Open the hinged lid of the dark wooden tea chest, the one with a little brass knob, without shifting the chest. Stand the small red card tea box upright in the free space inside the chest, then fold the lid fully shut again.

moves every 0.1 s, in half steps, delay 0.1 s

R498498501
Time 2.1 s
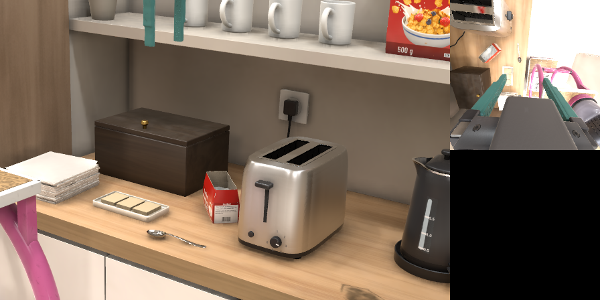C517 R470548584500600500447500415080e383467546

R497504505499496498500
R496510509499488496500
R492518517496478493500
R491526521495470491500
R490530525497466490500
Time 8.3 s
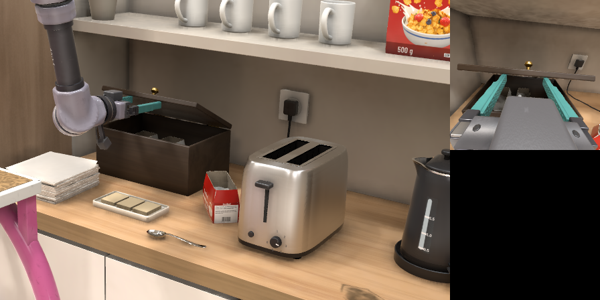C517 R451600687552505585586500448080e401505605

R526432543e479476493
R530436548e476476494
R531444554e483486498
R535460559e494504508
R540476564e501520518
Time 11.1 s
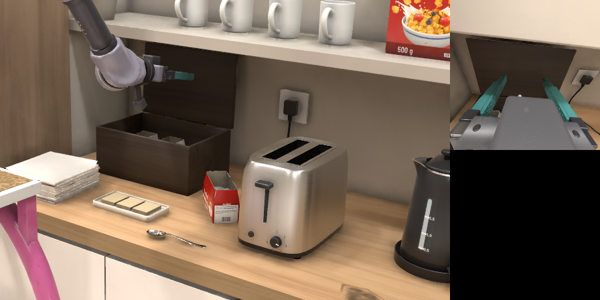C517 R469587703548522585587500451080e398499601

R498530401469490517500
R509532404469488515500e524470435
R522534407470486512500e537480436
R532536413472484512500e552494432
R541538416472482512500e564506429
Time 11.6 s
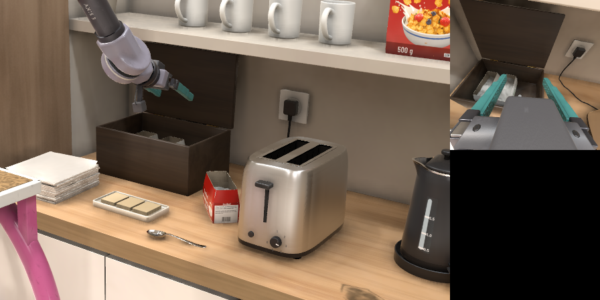C517 R470596677536551579591499460080e403489583

R547538423474480509500e556514447
R550538426475480507500e541520476
R551538428477480506500e532524495
R552540426475480507500
R550546426475478507500
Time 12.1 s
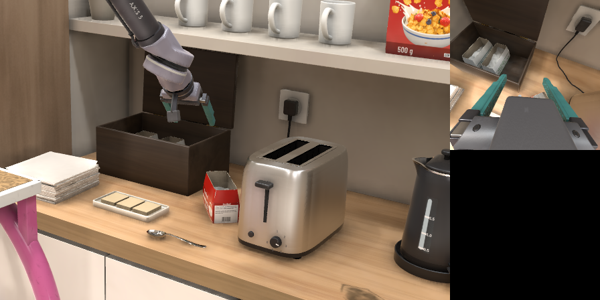C517 R484607656518570569597498476080e417493573

R547552429479478506500
R543556437483478505500
R537558446486480502500
R528548459490484501500
R519532470494488502500
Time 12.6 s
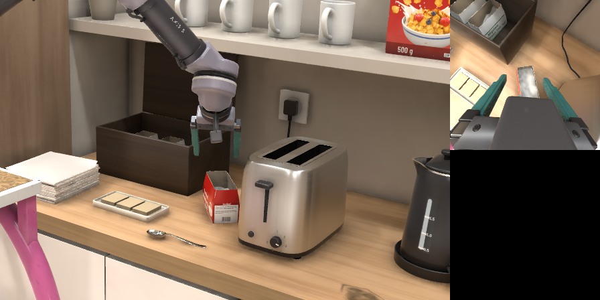C517 R498621638502582557600500496080e428505575

R507514488
R501502498499498498500
hold
hold
hold
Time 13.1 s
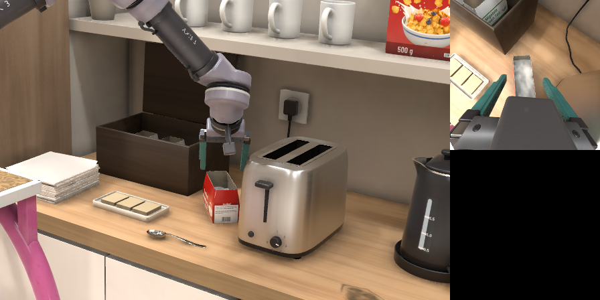C517 R501626634499584554600500502080e431510575

hold
R496498501
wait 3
R497522505
R497546511500498500500
R495562514
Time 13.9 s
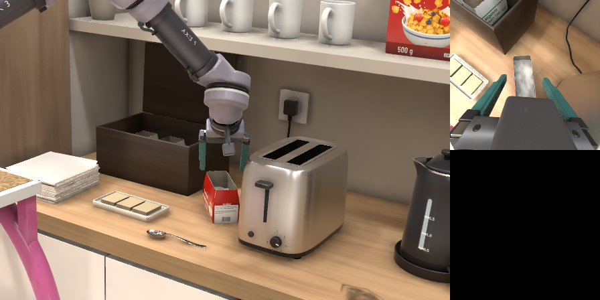C517 R501628635499584554600500502080e432511575

R495564514500498500500
R497554511
R498536509
R499516502
R498504501
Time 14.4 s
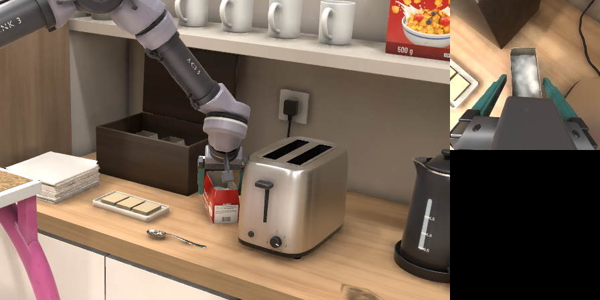C517 R500643638498584554600500504080e437522578

hold
R498496501500500500497
hold
hold
R498498499500500500497
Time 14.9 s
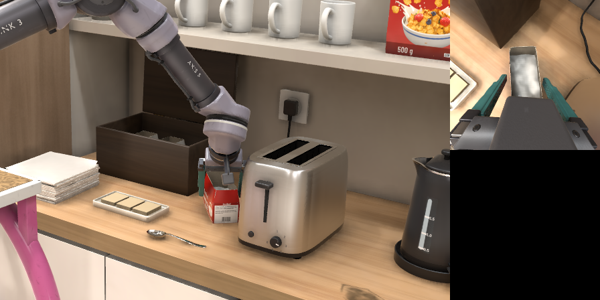C517 R500644638498584554600500504077e437522579

R498498499500500500497
hold
R498496501500500500497
hold
R498498501500500500497
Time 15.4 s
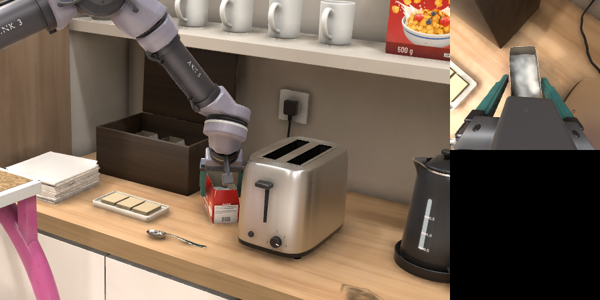C517 R500644638498584554600501504071e437522579

hold
R498498499499500498497
hold
hold
R497474503500502500497
R496446507500504500500
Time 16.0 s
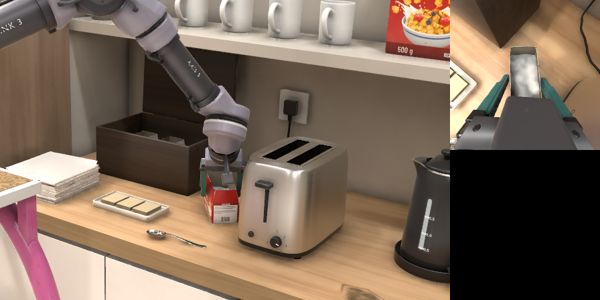C517 R500644638498584554600500504069e437522579

R494424522500514500497
R493414537500526500497
R491410550500532500500
R489414551500536500497
R490438538500526500500
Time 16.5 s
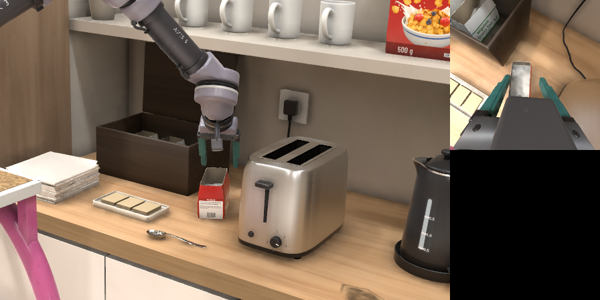C517 R499625646507584554599500487064e426509582

R493472514499510498497
hold
R500498500500500500497
hold
R498498499500500500497
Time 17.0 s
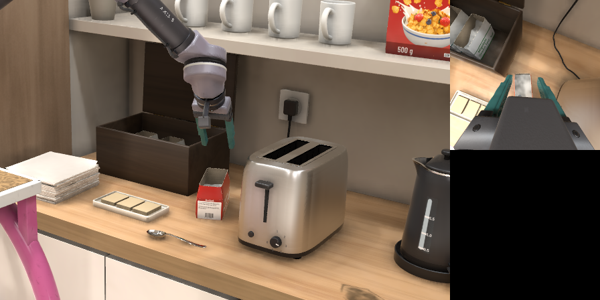C517 R498617651514584552597500475055e420504585

hold
R498498501500500500497
hold
R498498501500500500497
R498496499
